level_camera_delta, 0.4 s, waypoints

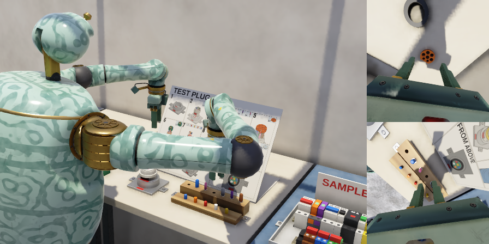R 111 648 1214, 0 100 1, 83 0 56, 22. L -95 672 1693, -1 100 1, 16 -1 99, 65. Base. Camera 748, 1 37 93, 100 -2 0

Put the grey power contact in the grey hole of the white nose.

R518539491500509500500 B500500500
